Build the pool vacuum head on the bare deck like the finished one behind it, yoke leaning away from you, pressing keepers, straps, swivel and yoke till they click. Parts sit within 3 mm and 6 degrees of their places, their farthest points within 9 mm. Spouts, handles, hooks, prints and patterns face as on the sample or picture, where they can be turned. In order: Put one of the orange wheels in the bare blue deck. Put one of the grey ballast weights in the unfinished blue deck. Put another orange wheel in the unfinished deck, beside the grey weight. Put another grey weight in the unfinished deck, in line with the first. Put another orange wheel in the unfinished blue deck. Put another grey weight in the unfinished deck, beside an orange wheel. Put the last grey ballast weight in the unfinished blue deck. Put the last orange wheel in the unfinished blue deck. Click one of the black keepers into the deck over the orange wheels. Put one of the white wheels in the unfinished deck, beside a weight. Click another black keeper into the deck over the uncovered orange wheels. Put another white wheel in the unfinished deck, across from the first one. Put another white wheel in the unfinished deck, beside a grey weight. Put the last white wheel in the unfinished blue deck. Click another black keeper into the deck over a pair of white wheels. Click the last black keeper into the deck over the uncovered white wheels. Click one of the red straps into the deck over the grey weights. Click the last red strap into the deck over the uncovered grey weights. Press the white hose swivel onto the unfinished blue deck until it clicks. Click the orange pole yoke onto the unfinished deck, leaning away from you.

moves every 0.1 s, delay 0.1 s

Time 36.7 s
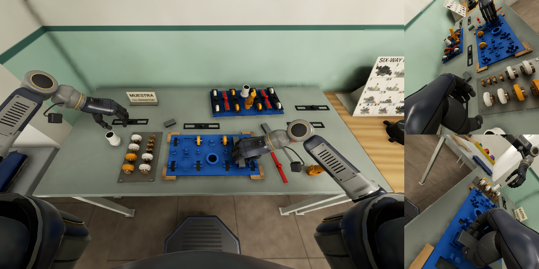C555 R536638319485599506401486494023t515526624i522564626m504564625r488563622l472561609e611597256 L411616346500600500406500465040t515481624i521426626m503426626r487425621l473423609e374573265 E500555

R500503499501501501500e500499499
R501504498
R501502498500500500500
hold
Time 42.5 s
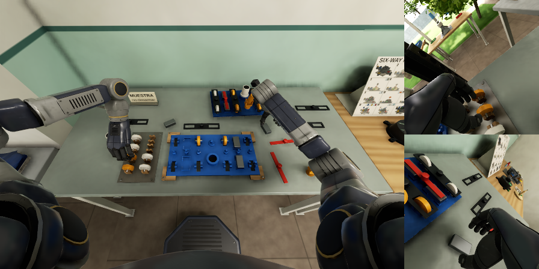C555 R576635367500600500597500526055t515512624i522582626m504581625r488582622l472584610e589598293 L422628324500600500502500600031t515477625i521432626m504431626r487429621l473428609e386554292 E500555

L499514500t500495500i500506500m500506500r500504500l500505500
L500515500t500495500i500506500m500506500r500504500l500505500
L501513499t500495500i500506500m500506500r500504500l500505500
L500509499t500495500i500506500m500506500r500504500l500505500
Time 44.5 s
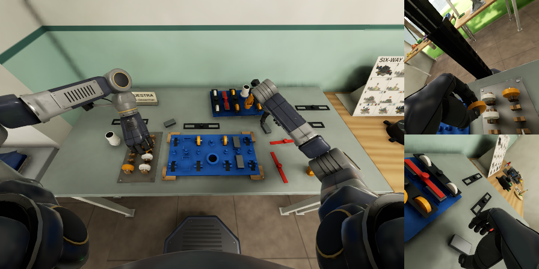C555 R576634367500600500596500526055t515512624i522582626m504581625r488582622l472584610e590598293 L442619322500600499458501591008t516466624i521442626m504442626r487449621l472447609e386552293 E500555

L552500492500468499500e500505501
Re499498500 L552500492500467499500e501501501
L552502492500467499500e502500503
L552503493500467499500e506497507
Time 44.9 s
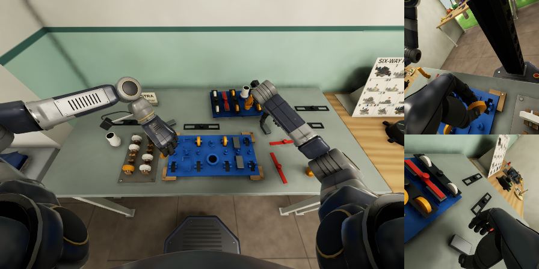C555 R576635367500600500596500526055t515512624i522582626m504581625r488582622l472584610e589599293 L465620319501600499420502560008t516466624i521442626m504442626r487449621l472447609e386555293 E500555

L550506493501468499500e511489512
L547510493501470498500e516484516
L537517494501477498500e521487519
L524522495500485498500e520493517
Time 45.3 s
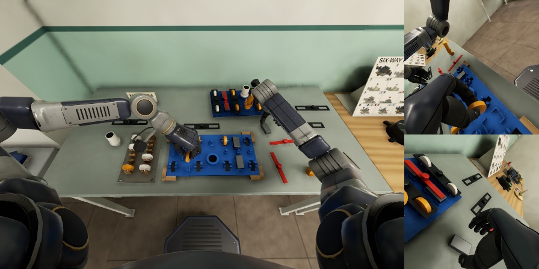C555 R576635367500600500596500526055t515512624i522582626m504581625r488582622l472584610e589598293 L487622316502600499401502517008t516466624i521442626m504442626r487449621l472447609e391549298 E500555

L512519497501493499500e512500511
L503514498501498499500e506507505
L500508499
hold
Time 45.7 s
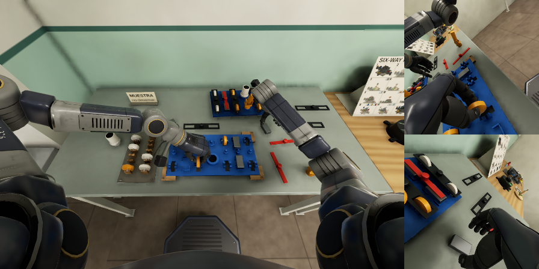C555 R576635367500600500596500526055t515512624i522582626m504581625r488582622l472584610e589598293 L493630315504600500400504503008t516466624i521442626m504442626r487449621l472447609e397547303 E500555

hold
hold
hold
L499499498500499499500
L499499498500499498500t501482493i500514494
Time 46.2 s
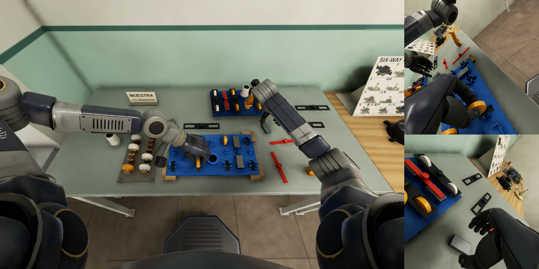C555 R576634367500600500596500526055t515512624i522582626m504581625r488582622l472584610e589598293 L493631315504600500400504503008t516466624i521442626m504442626r487449621l472447609e397548303 E500555

L499502499
L500504499
L500505499
L500504499
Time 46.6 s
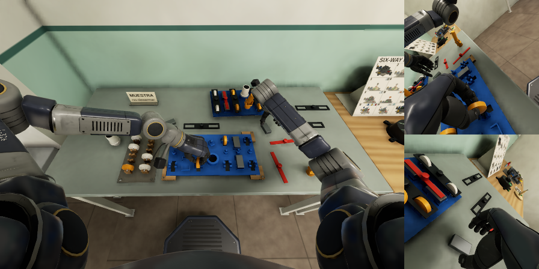C555 R576634367500600500596500526055t515512624i522582626m504581625r488582622l472584610e589598293 L493632315506600500400506502009t515466624i522443626m505442626r487449621l472447609e396549303 E500555

L500504499
L500504499
L500505499
L499505499
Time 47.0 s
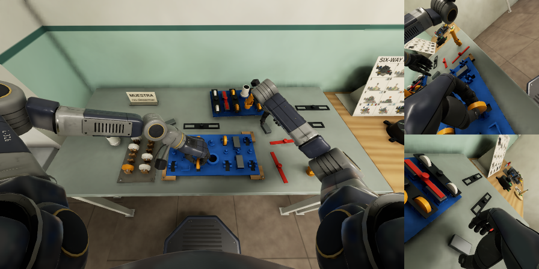C555 R576634367500600500596500526055t515512624i522582626m504581625r488582622l472584610e589598293 L493634315506600500400506502009t515466624i522443626m505442626r487449621l472447609e396551303 E500555

L499504499
L500504499
L500504499
L500504499
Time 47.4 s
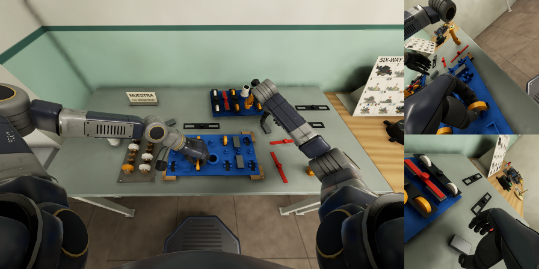C555 R576634367500600500596500526055t515512624i522582626m504581625r488582622l472584610e589598293 L493636315506600500400506502009t515466624i522443626m505442626r487449621l472447609e396552303 E500555

L500505499
L500504498
L500503498
hold
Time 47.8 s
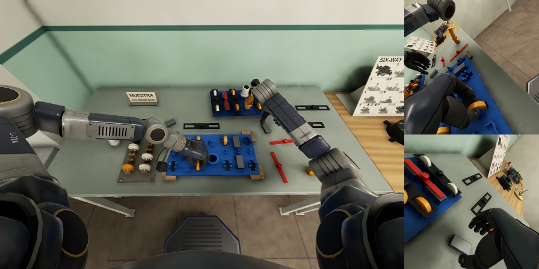C555 R576634367500600500596500526055t515512624i522582626m504581625r488582622l472584610e589598293 L493638315506600500400506502008t515466624i522443626m505442626r487449621l472447609e396554304 E500555

hold
R500501499t500505500i499496500m500496500r500496500l500497500 L500499499t502485495i499510496m500506497
R499504500501500500500t500506500i499495500m500495500r500495500 Lt501495499i499503499m500502499
R499509500t500506500i500495500m500495500r500495500l500497500 L500499499t500501500i500499500m500499500r500499500l500499500
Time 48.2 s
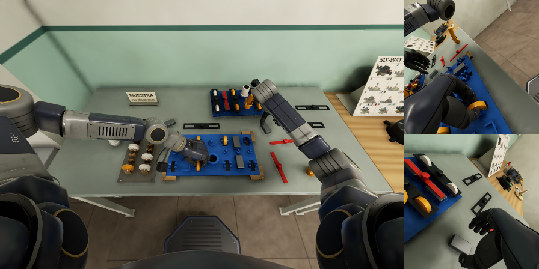C555 R576635367500600500596500526051t515514624i521580626m504579625r488580622l472582610e589598293 L493638315506600500400506502009t515466624i522443626m504442626r487449621l472447609e397554304 E500555

R499512499t500504500i500495500m500495500r500495500l500497500 L500498499t500502500i500498500m500498500r500497500l500497500
R499514498t500504500i500495500m500495500r500495500l500497500 L500493499t500503500i500497500m500497500r500496500l500496500
R499514499i500494500m500495500r500494500l500497500 L499487499t500504500i500496500m500496500r500495500l500495500e499488499
R500512499t499504500i500494500m500495500r500494500l500497500 L496477500500498500500t500511500i500488500m500488500r500485500l500485500e496483495
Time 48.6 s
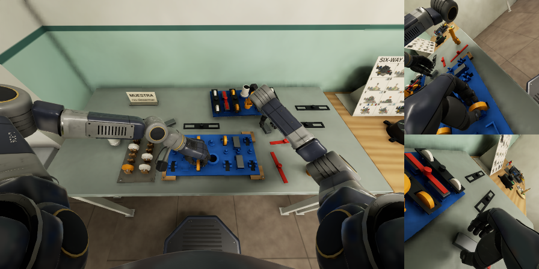C555 R576641367500600500596500526038t516520624i521573626m504573625r488574622l472578610e588601292 L493636315506600500400506502015t515470624i522439626m504439626r487445621l472444609e396553303 E500555

R500509499t499504500i500494500m500495500r500494500l500497500 L490469502500496500500t500511500i500487500m500487500r500481500l499485501e487478487
R500505498t500504500i500494500m500495500r500494500l500496500 L474468506500490500500l500489500e477476474
Rt500504500i500494500m500495500r500494500l500496500 L458471510500483501500t500503500i499496500l501491500e468479460
R499499499t500504500i500499500m500495500r500494500l501496500 L447481513500479501500e463493450
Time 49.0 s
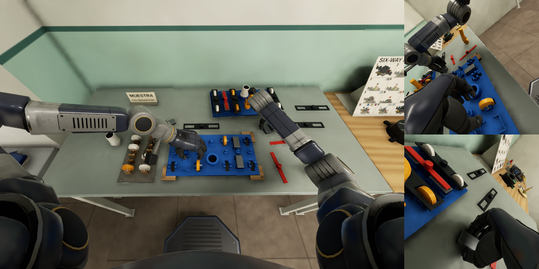C555 R575645367500600500596500526029t515523624i521567626m504567625r488567622l472574610e587602291 L487625317506600500400506494038t515480624i522427626m504427626r487428621l472429610e391543297 E500555

Rt500499500m500495500r500494499l501495500 L442490514500478501500r500499500
Rt500504499i500496499m500500499r500498499l500491500 L441496515500477501500
Rt500513497i500491498m500499499r500498499l500490500 L441499516500477501500e483493454
Rt501522494i500488497m500497498 L441500516499477501500e489493460
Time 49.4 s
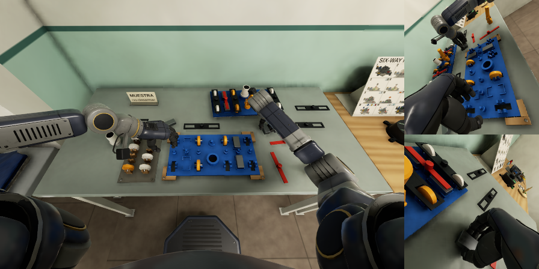C555 R576645367500600500596500526025t515524624i521564626m504564625r488562622l472565610e588602291 L460619324504600502410504457040t515481624i521426626m504426626r487425621l473423610e377540274 E500555

R501498499t502523493i499488496m500495498 L441500516499477501500e492494464
R501494499i499487496r500497499 L441499516500477501500e495495468
R500487499500499499500t501521494m500494498l500499500 L441499516500477501500e498494474
R496476498500496499500 L441499515499477501500
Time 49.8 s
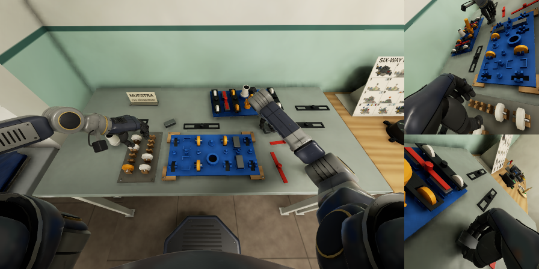C555 R576643367500600500596500527023t516526624i521564626m504564625r487562622l473560610e588602291 L433619332502600502430503428040t515481624i521426626m504426626r487425621l473423610e372538256 E500555

R491467496500492500500e507489505 L441499515499477501500e498502483
R480466493500483499500e509489502 L441499516499477501500e498503488
R470471491500474498500e509492499 L442500516500477501500e500498496
R465480490500469498500e508496496 L443500515500477501500e502494501
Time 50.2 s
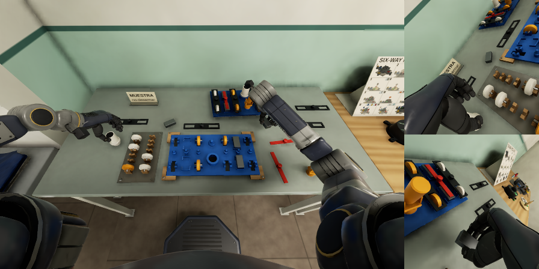C555 R569630365502600501589498545023t515526624i521564626m504563625r487562622l473560610e591598292 L406619339501600501460501408040t515481624i521426626m504426626r487425621l473423610e372538248 E500555

R464488490500467498500e507499494 L445499514499479501500e502494505
R463495489500467499500e507500493 L453498513499482501500
R463498489501467499500e507500493 L463499510500485501500e500500507
R464499489501467499500e507500493 L475499507500490501500e499505503
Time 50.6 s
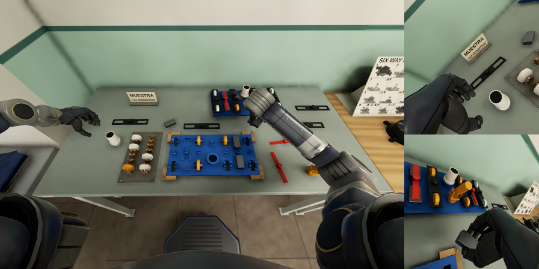C555 R555626362504600502561496579023t516526624i521564626m504563625r487562622l473560610e594597290 L385619345501600500486500401040t515481624i521426626m504426626r487425621l473423610e372536249 E500555

R463499489501468499500e506499495 L485499503500494501500e499506502
R464499489501468499500e506497496 L494499501e499503502
R464499489502467499500e506496497 L499499499e500501501
R464499489502467500500e505496498 Le500500501
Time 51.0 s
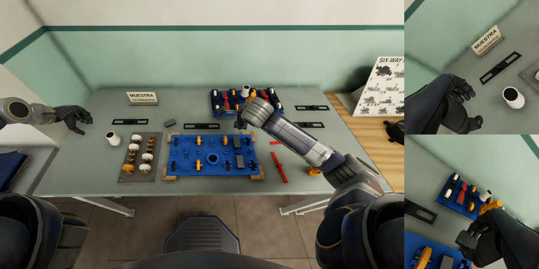C555 R536626357504600506509494599023t516526624i521564626m504563625r487562622l473560610e597597288 L377619347500600500497500400040t515481624i521426626m504426626r487425621l473423610e372538249 E500555

R464499489501467500500e504494501
R464499489502468500500t500521493e503492504
R464499489502468500500e502491506
R464499489502467500500e500489509
